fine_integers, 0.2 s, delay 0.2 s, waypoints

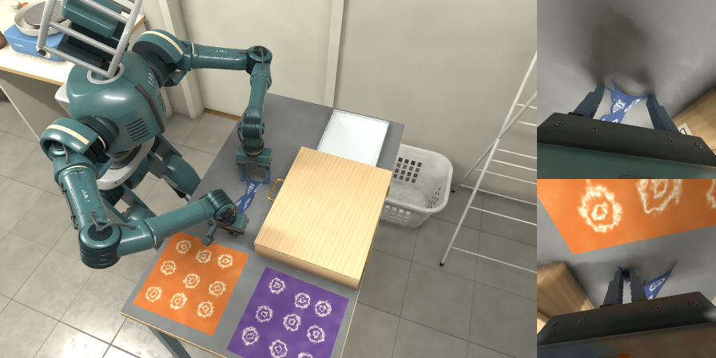R 441 -143 17, -1 19 -98, -100 -6 0, 13. L 420 66 16, 3 -16 -99, 98 22 0, 74. Base. Camera 827 -661 1091, -27 55 -79, 92 38 -5
44103,-14329,1749,-21904,20622,2078,1313,42022,6636,1582,18772,23508,-1625,7383,0,0,0

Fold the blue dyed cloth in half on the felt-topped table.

44089,-14334,1217,-21898,20617,2078,1313,42048,6656,998,18773,23493,-1616,7383,-5,33,9
